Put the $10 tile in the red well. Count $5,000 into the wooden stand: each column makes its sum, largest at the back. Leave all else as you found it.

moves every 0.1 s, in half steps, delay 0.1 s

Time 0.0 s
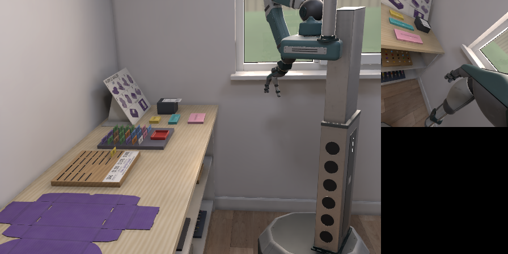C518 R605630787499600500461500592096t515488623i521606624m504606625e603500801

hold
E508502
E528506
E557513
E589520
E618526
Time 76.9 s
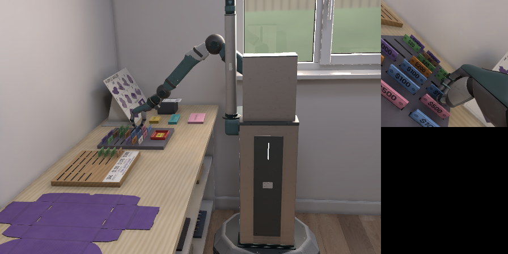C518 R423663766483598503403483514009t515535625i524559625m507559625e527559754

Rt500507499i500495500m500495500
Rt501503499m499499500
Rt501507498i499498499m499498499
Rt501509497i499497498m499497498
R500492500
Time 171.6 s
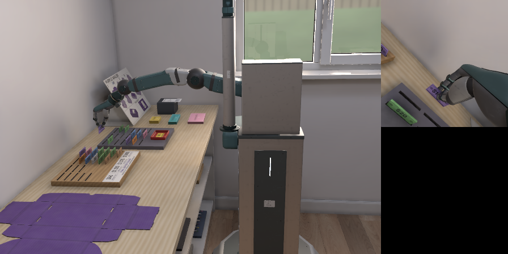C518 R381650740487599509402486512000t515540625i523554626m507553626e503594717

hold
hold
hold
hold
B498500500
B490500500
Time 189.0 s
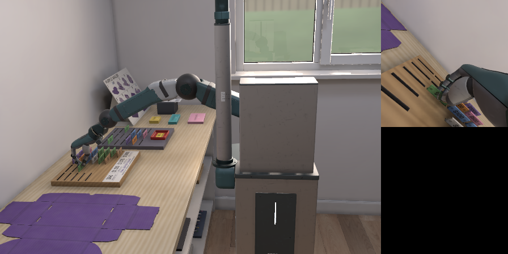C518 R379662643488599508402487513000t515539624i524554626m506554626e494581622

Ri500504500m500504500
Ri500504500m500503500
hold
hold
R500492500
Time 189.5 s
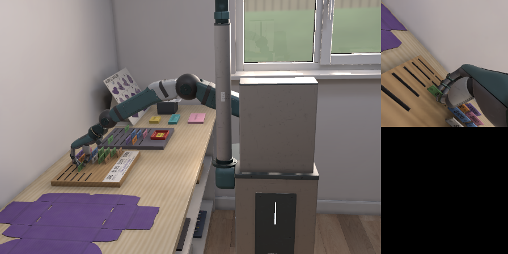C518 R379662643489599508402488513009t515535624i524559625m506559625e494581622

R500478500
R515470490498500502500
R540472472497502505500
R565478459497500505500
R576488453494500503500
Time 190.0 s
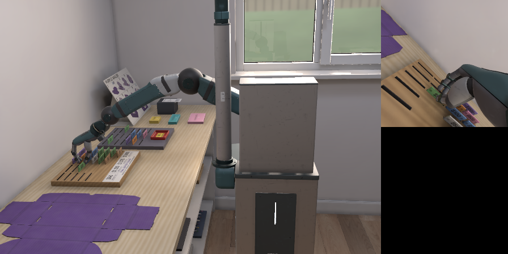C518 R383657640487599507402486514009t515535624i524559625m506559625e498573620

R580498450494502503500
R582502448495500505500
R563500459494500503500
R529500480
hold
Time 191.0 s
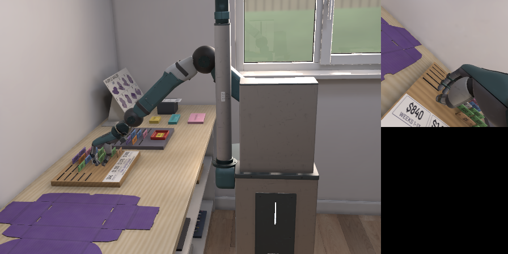C518 R404656627483598502403483515009t515535624i524559625m506559625e511556615

B525500500
B534500500
B542500500
B548500500
B554500500
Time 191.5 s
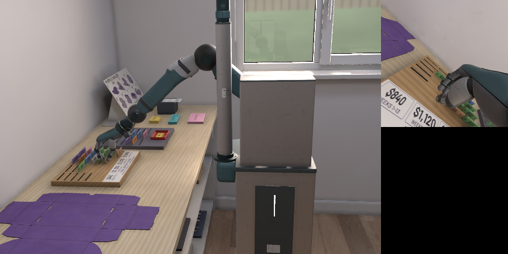C518 R406656642483598502403483515009t515535624i524559625m506559625e513556630

B559500500
B563500499
B566500499
B569500500
B569500500
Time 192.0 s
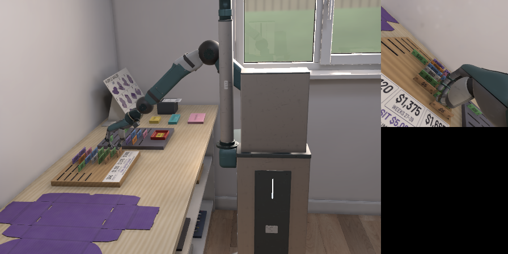C518 R410656675483598502403483515009t515535624i524559625m506559625e518556663

B569500500
B567500499
B565500499
B561500500
B556500500
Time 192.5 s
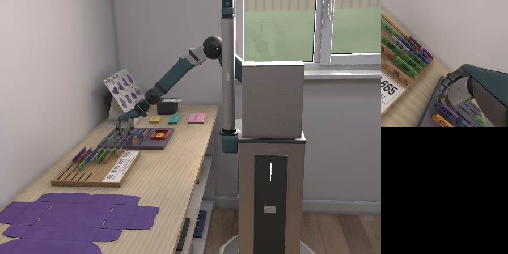C518 R416656713483598502403483515009t515535624i524559625m506559625e523556700

B550500500
B544500500
B537500500
B529500500
B520500500
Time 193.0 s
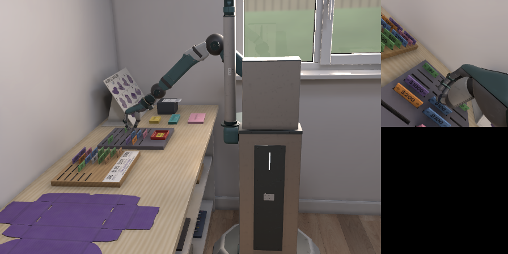C518 R419656739483598502403483515009t515535624i524559625m506559625e527556726

B511500500
hold
hold
hold
hold
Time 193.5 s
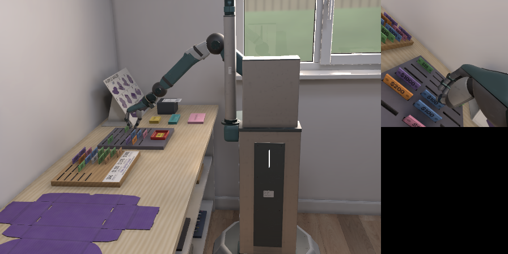C518 R420656744483598502403483515009t515535624i524559625m506559625e527556732

R500518500
R500534500
R500536500
R502526500
R502514500
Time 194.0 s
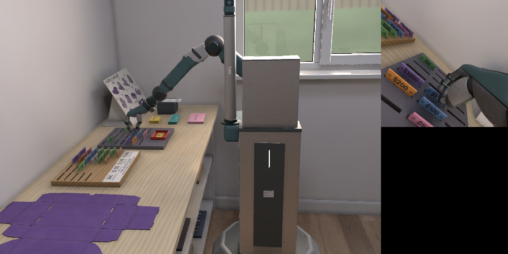C518 R420661744483599502403483515009t515535624i524559625m506559625e525558732

hold
hold
Rt500506500i500495500m500495500
hold
Ri500494500m500494500
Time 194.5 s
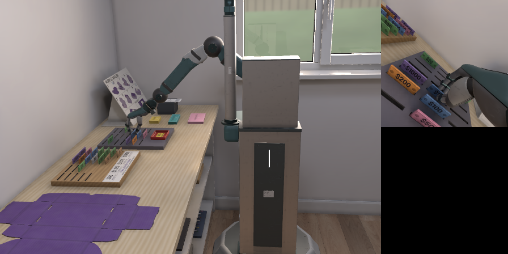C518 R420663744483598502403483515004t515537625i524557626m506556626e524559732

Rm500499500
Rt501505498i499498499m500498498
Rt501507497i499498498m500498498
R500498500
R500486500t501508498i499496499m499495499
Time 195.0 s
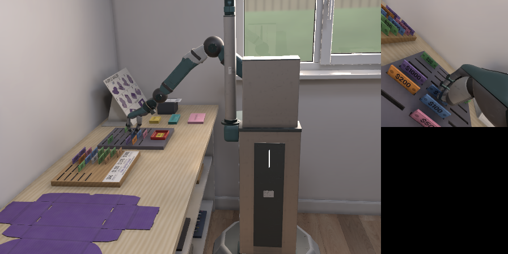C518 R420663744483599502403483515000t515540624i524554625m507555625e524559732

R498470502502498500500t501507498
R489446508502498498500
R476432516501500496500
R452454529503500493500
R428482545505498493500
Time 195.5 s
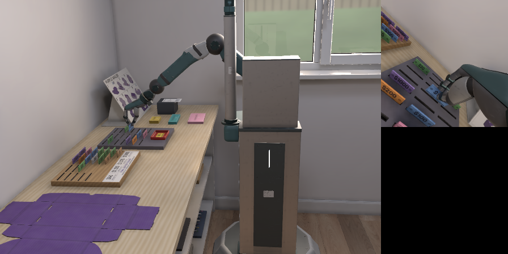C518 R416651747485599504402485514000t515540624i524554626m506553626e527556732

R417500552507498495500
R417500552505498495500
R421498552505500495500
R425500551504500497500
R452502533504500499500
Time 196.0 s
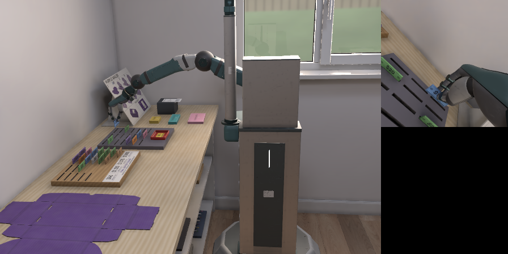C518 R394650761492599508401491512000t515540624i524554626m506553626e513576738

R483500510
R498496502
hold
hold
hold
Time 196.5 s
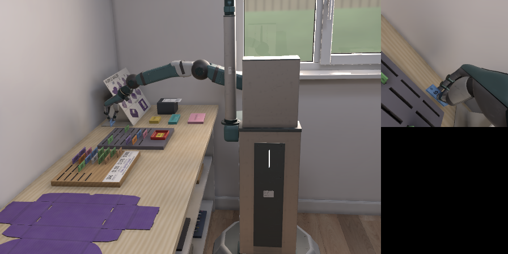C518 R390651764492599509401491512000t515540624i524554626m506553626e509587740

hold
R500500500500500500500
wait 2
B499500500
B494500500
B486500500
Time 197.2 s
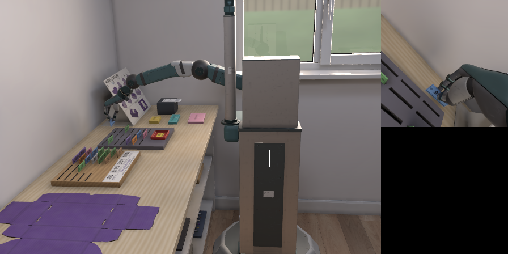C518 R390651763492599509401491512000t515540624i524554626m506553626e509587740

R502498498 B476500500
B468500500
Rt500507498 B461500500
B454500501
B448500501
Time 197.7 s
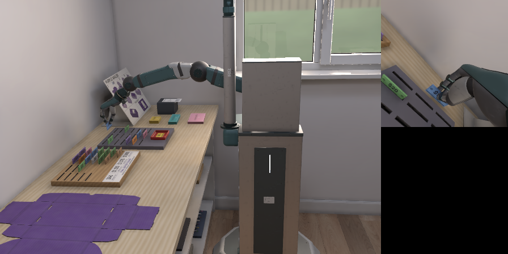C518 R388650747492599509401491512000t515539624i524554626m506553626e507586726

B442500500
B437500500
B435500500
B432500501
B431500501
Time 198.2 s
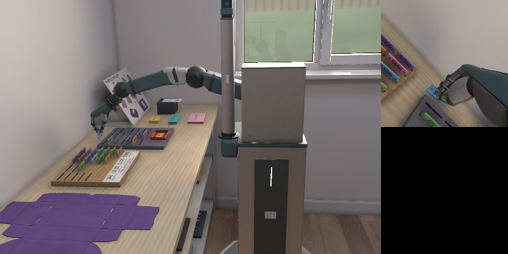C518 R384650717492599509401491512000t514539624i524554626m506553626e503586694

B431500500
B432500500
B434500500
B436500501
B441500501
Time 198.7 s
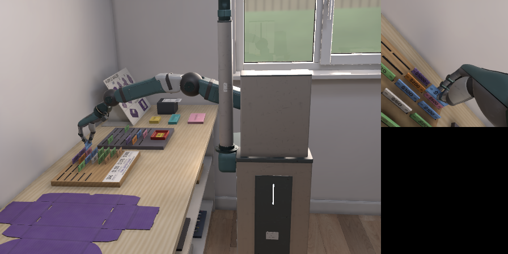C518 R378650676492599509401491512000t514539624i524554626m506553626e497586656

B447500500
B453500500
B460500500
B467500500
B475500500
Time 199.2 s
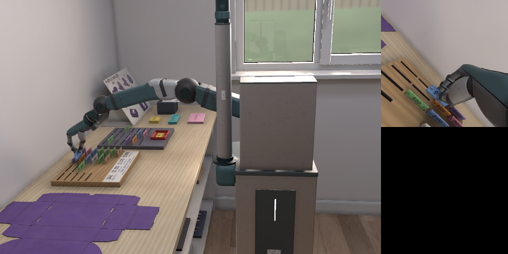C518 R374650650492599510401491511000t514539624i524554626m506553626e493586629

B483500500
B492500500
hold
hold
R500518502502498502500
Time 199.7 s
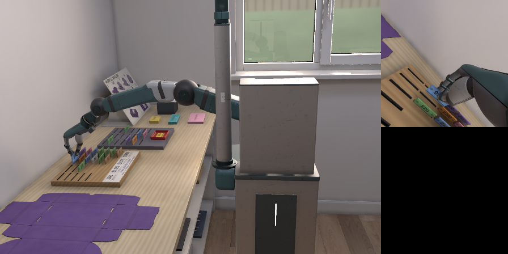C518 R374650644492599509401491512000t514539624i524554626m506553626e492586621

R500534502505496503500
R498536502
R494528501
R490520501
R492516499
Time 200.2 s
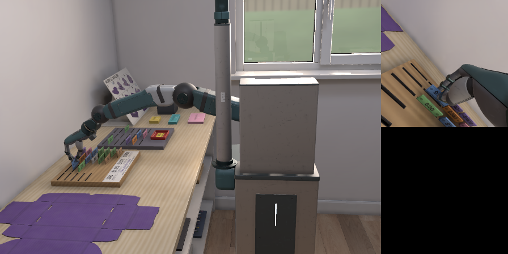C518 R373657644490599511401489510000t514539624i524554626m506553626e491589621

R495510497
R499510496
R500510498
R500510500
R502506500
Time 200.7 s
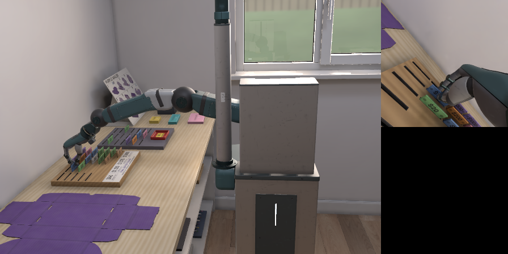C518 R371661644490599511401489510000t514539624i524554626m506553626e490593621

R502502500
hold
hold
hold
hold
R500500498
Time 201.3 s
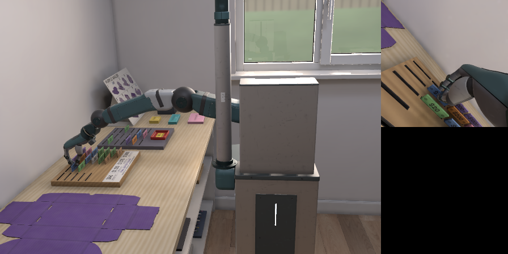C518 R372662644490599511401489510000t514539624i524554626m506553626e490593621

hold
hold
Rt500505498i500498499m500497498
Rt500502500i500499500m500499500
Rt500499500i500501500m500501500
Rt500497500i500503500m500503500
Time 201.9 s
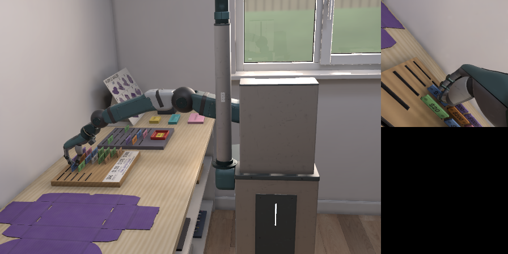C518 R372662644490599511401489510000t514539625i524554626m506553626e490593621

Rt500496500i500505500m500505500
Rt500496500
Rt501498500m500503500
hold
R500498500
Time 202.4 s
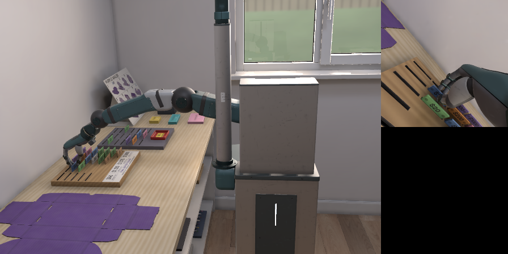C518 R372662644490599511401489509010t514534625i524559626m506559626e490593621

R500486500
R504474497
R526468486498502502500
R550474471497502505500
R567482460495502505500
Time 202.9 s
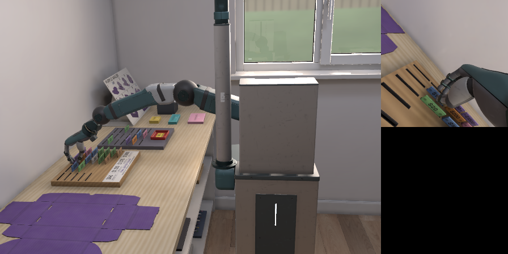C518 R375657642489599510401488510010t515534625i524559626m506559626e492586620

R576494455494502503500
R578500455492502503500
R579502457492504503500
R577502457492502503500
R571500458494502503500
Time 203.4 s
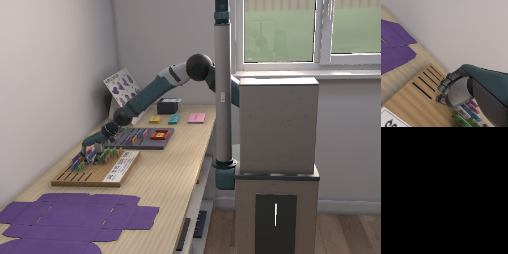C518 R396656630484599505402483514010t515534625i524559626m506559626e505562615

R545500474
hold
R500502498
hold
R500500498500500500500
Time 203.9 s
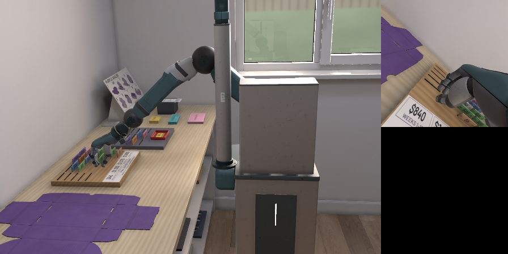C518 R403656625483598503403482514010t515534625i524559626m506559626e511556613

hold
R500500500 B502500500
B508500500
B518500500
B529500500
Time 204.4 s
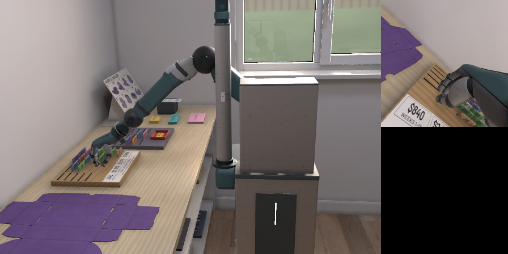C518 R404656627483598503403482514010t515534625i524559626m506559626e511556614

B538500500
B546500500
B553500500
B559500500
B563500500
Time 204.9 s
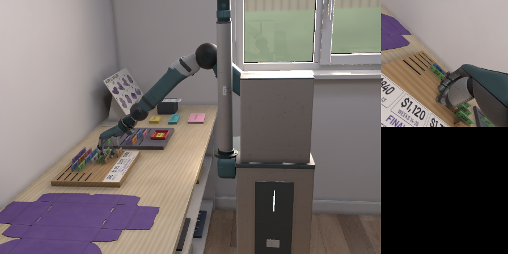C518 R407656651483598503403483514010t515534625i524559626m506559626e514556636

B566500500
B567500500
B567500500
B566500500
B562500500
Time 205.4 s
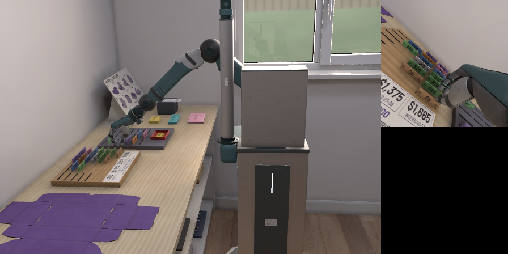C518 R412656687483598503403483514010t515534625i524559626m506559626e519556671

B558500500
B552500500
B545500500
B537500500
B528500500
